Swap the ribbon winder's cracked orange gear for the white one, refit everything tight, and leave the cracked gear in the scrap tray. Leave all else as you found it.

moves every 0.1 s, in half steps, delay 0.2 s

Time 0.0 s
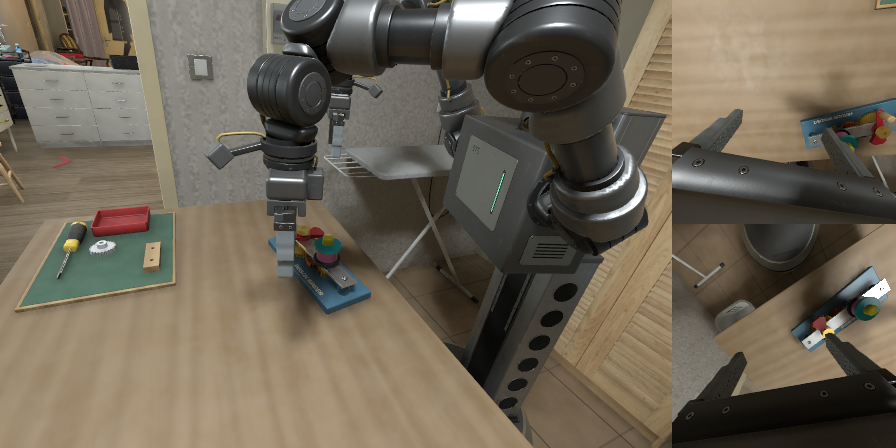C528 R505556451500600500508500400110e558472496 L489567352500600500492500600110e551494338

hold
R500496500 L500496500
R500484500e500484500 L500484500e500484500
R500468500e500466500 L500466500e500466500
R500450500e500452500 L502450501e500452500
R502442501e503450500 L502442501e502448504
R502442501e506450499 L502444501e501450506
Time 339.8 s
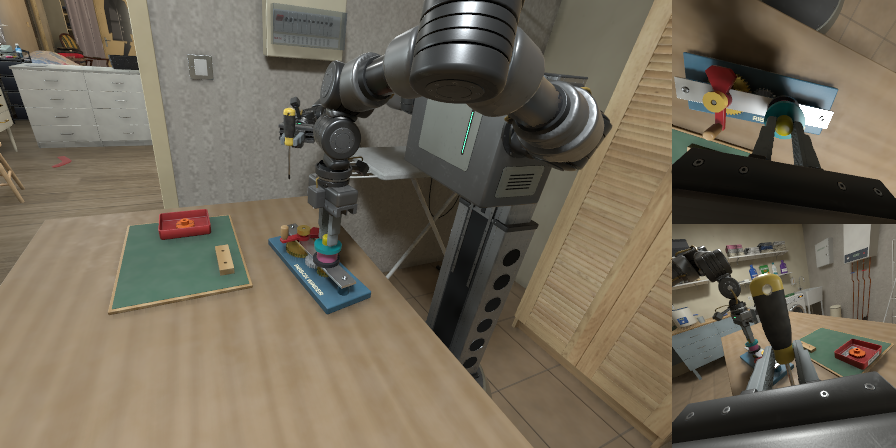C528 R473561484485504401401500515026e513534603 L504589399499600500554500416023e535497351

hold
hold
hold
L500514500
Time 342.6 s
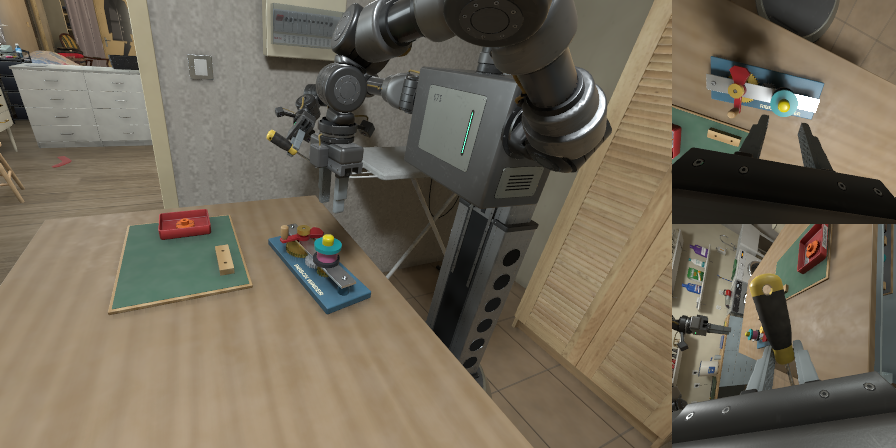C528 R474575504487552415465577553026e524528610 L504568399500600500554500416042e543480354

R505540565534566418500
R505540565535572424500
R505538565535578430500
R505538565536582435500e470480484
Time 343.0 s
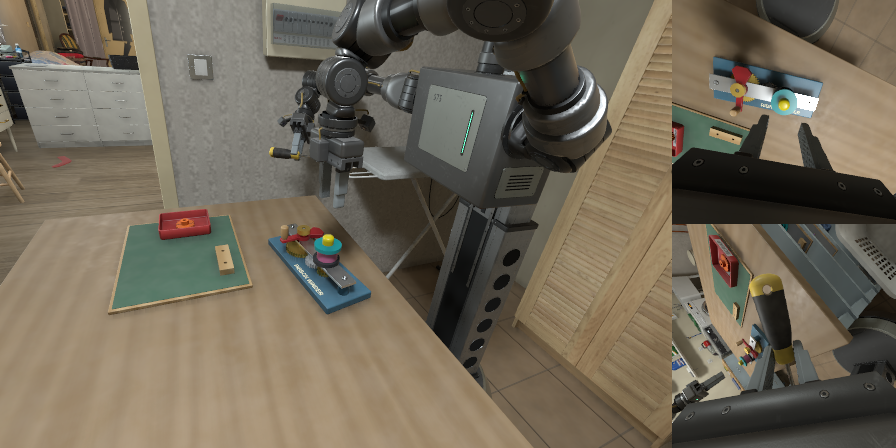C528 R475583517490575435535564568026e523527609 L504567399500600500554500416042e543479354

R505538565537588441500
R504538567538590446500
R506536568540592455500
R506534568541596463500
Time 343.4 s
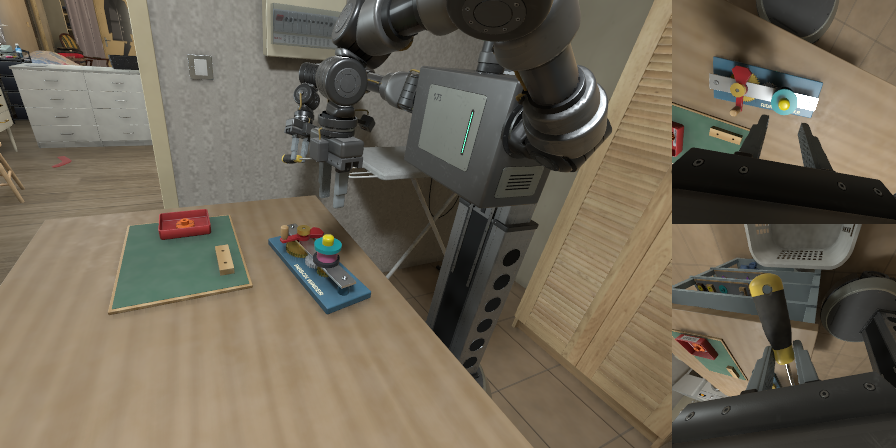C528 R476591530494592461588524542026e517524606 L504567399500600500554500416042e543479354

R505534565543596471500e458478470
R505534562541594477500e458460465
R506524551534576487500e468454470
R504514535525554493500e476466475
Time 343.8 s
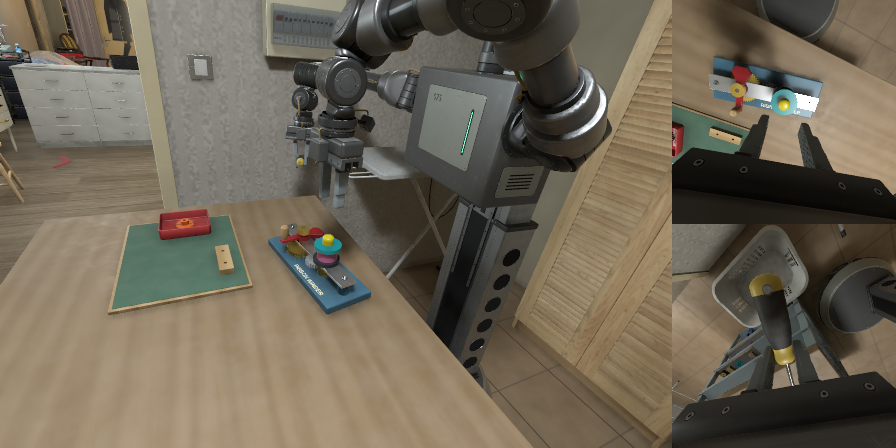C528 R477597543499599489598499482026e509519600 L504567399500600500554500416042e543479354

R503508520514530498500e486480485
Re493488493
R500502503
R500500500500500500500
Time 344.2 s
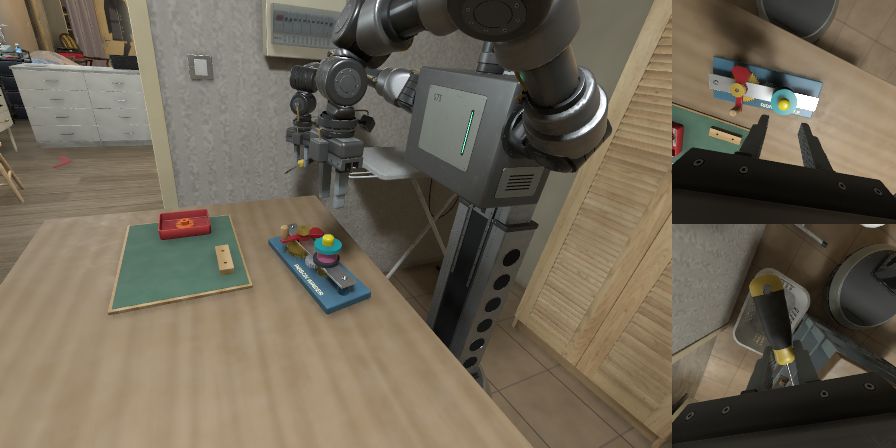C528 R477600548500600501591500458026e506514597 L504567399500600500554500416042e543479354

hold
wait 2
B500500506
B500500515
B500500528
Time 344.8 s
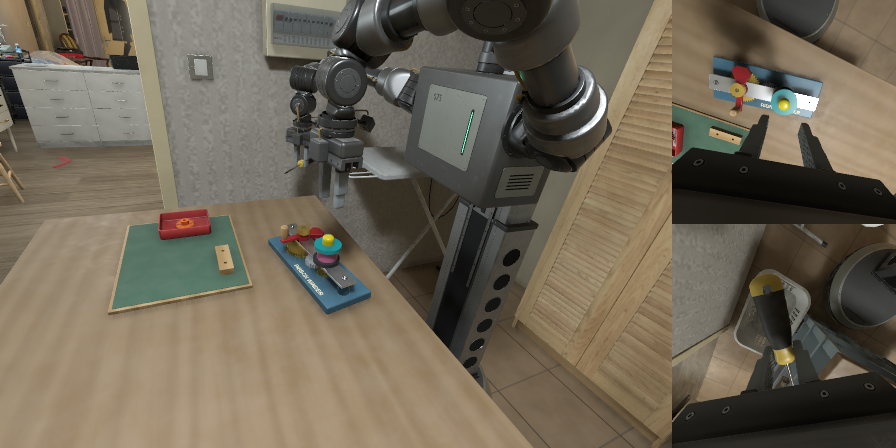C528 R477600548500600501591500458026e506514597 L504567399500600500554500416042e544479354

R501498496 L501500496 B500500539
R499498494 B500500549
B500500558
R500498497 L501500498 B500500566
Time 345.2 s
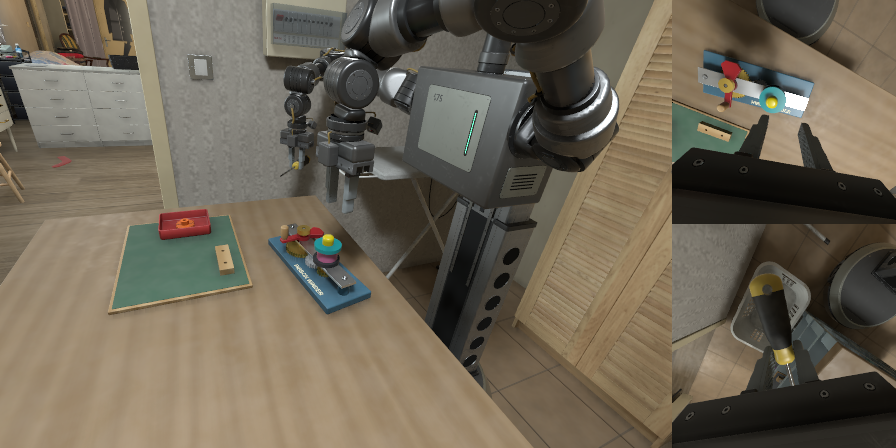C528 R471600537500600501594500466026e493514585 L511567390500600500561500421042e556479348

B500500572
L504500498 B500500577
R501498498 B500500581
B500500581
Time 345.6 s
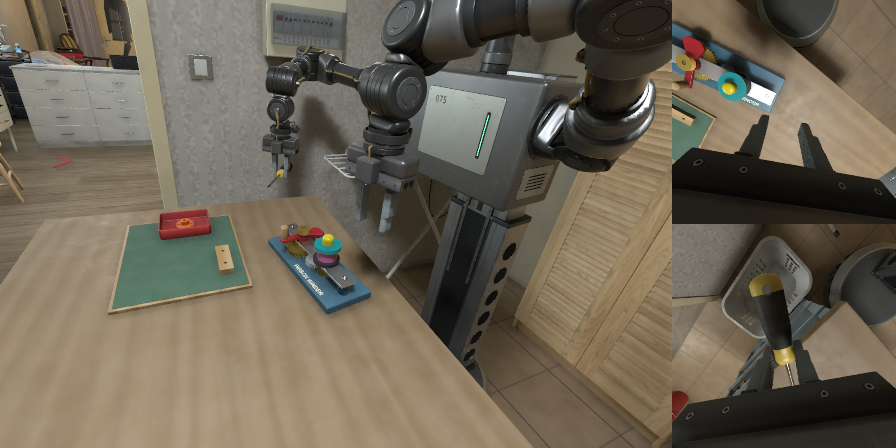C528 R460600509500600501599500485026e472514560 L528567373500600500575500434042e582479340

B500500581
B500500580
B500500577
B500500571
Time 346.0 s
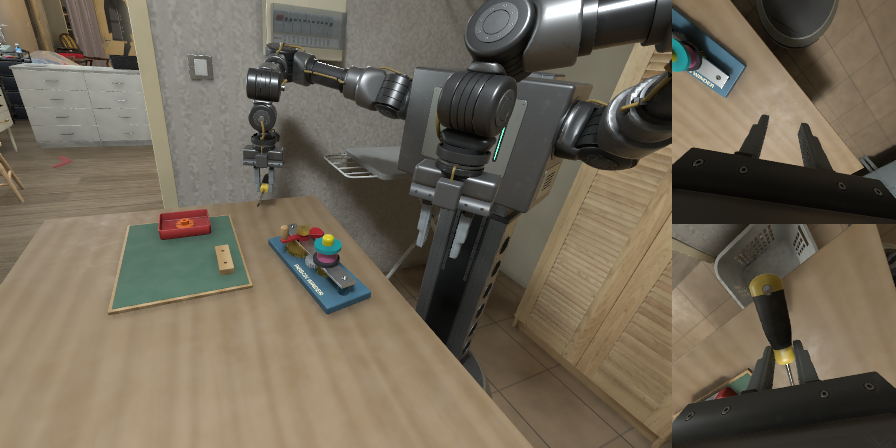C528 R455600474500600501600500508026e454514526 L553567358500600500589500454042e614479339

B500500566
B500500557
L499500502 B500500548
R499500504 B500500539
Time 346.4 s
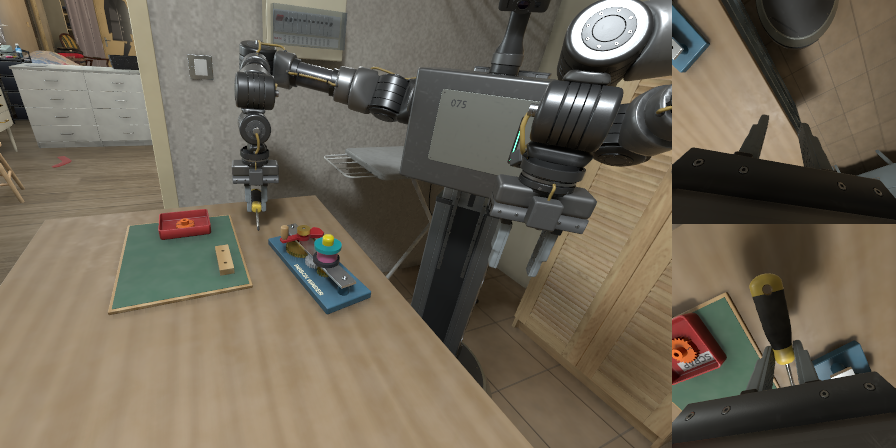C528 R458600443499600501596500528026e446514496 L577567350500600500596500473042e639479343

B500500527
L497498500 B500500515
R498500503 L496498502
R498500503
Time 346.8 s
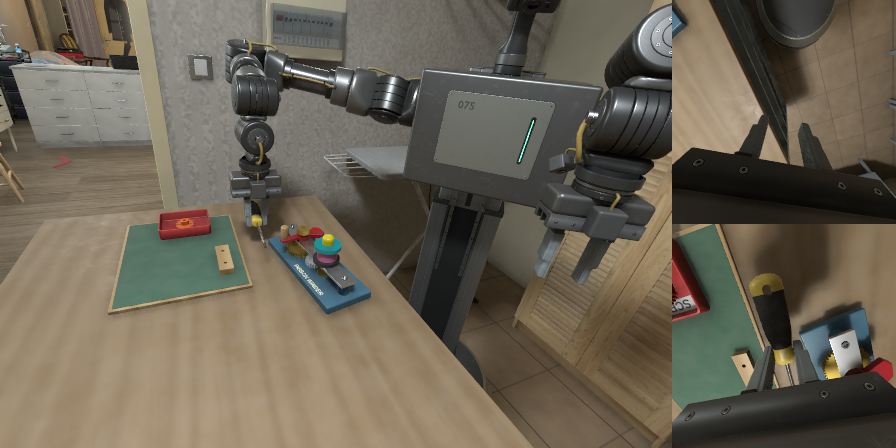C528 R461600428499600501593500538026e445514482 L589567347500600500599500483042e649479346

hold
hold
hold
R482498494
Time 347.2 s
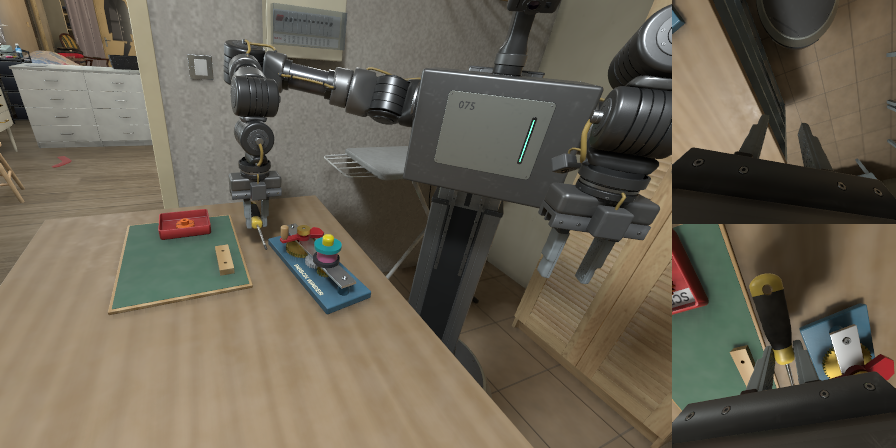C528 R461600428499600501592500538026e445514483 L589567348500600500599500483042e649479346

R459500488
R429500479
R405500472
R393498468
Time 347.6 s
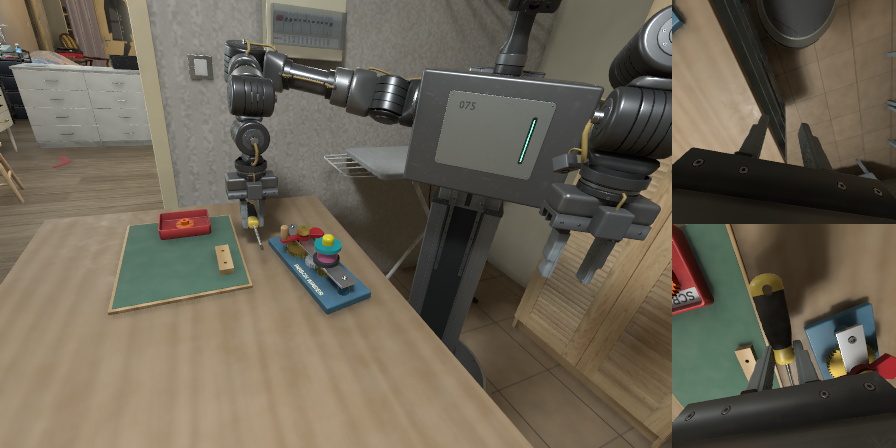C528 R456600427500600501592500538026e444515482 L589567348500600500599500483042e649479346

R387498466
R387498466e503488451
R390498466
R387498466
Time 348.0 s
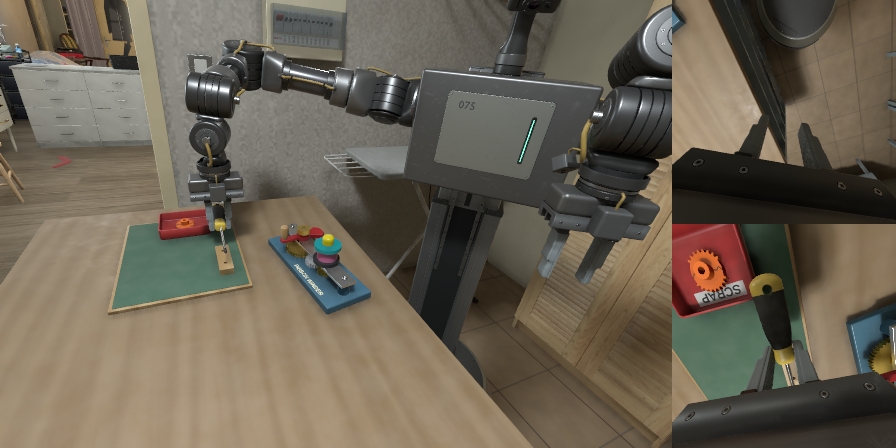C528 R435600420500600501592499538026e445514476 L589567348500600500599500483042e649479346

R388498467
R394498469
R406498473502500501500
R433500480
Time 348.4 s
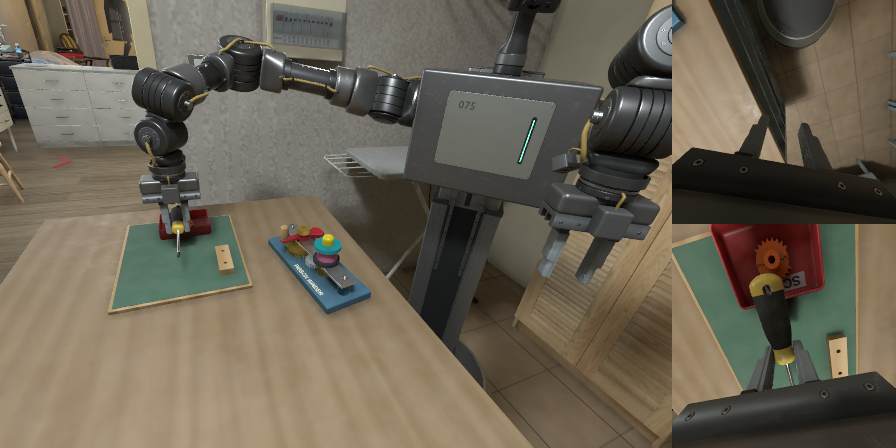C528 R414600414500600501592499538026e447514460 L589567348500600500599500483042e649479346

R454498485
R476498493
R488498496
R497498500499500502500
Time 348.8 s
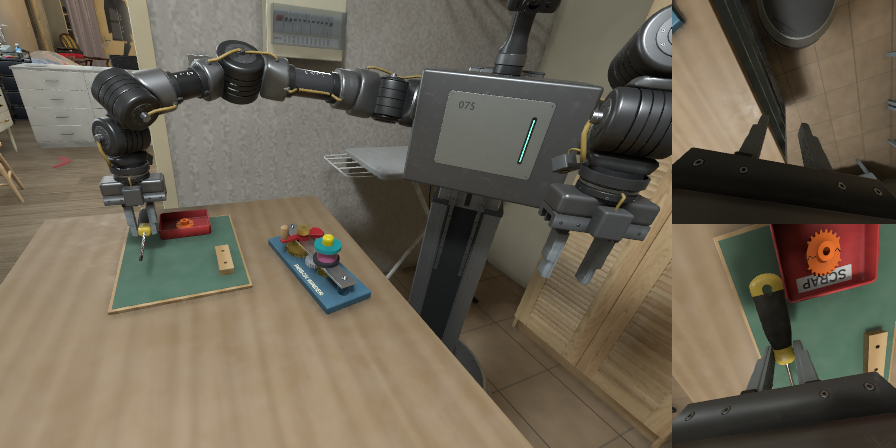C528 R401600410500600502592499538026e451518444 L589567347500600500599500483042e649479346

hold
R500498500
hold
hold
